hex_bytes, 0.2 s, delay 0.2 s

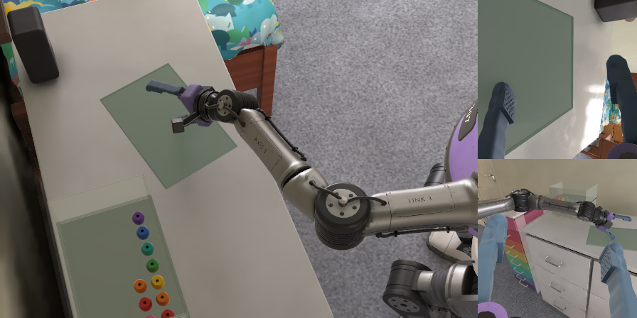R 350 920 1038, -58 7 -81, -75 33 57, 100. L -147 1196 843, -73 54 41, -47 -84 27, 99. Camera 2109, 1 86 51, 100 -1 0

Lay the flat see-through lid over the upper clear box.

800800800800800800000761766710800800800000
